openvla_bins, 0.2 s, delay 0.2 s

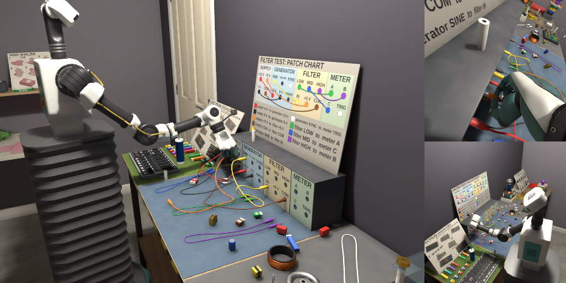R 97 73 1478, 23 80 56, 41 44 -80, 0, tips 18 36 106, 19 56 108, 6 45 63, -10 43 55, -22 42 50. Base. Camera 637, -3 -95 -32

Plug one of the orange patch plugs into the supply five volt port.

131 127 130 128 128 128 1 128 128 128 128 128 128 128 128 128 128 128 128 128 128 128 128 128 128
